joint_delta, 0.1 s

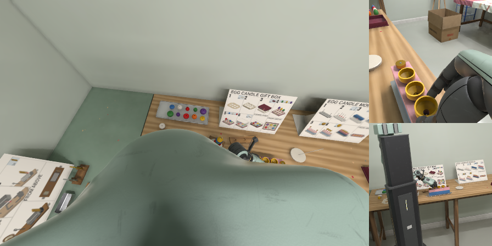R joints 74 -10 116 -34 -72 95, 110 -477 915, 23 -52 -83, -92 -40 0, 21, tips 20 28 149, 20 81 150, 8 54 76, -14 52 68. Torso joints 725. Base. Camera 90 -15 1684, 43 -10 -90, -23 -97 0

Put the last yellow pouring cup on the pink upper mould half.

R500498489497510508485t500509498i501492498m500500500r500500500 B500500500
